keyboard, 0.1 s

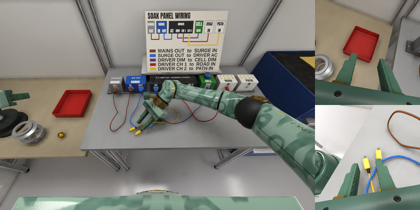R -72 512 287, -63 64 -44, -57 1 82, 31. L -489 328 292, -14 65 75, 98 0 19, 40. Base. Head 0 52. Camera 563, 0 79 62, 100 0 0

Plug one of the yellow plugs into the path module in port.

R> a2 f4 s4 q1 x13
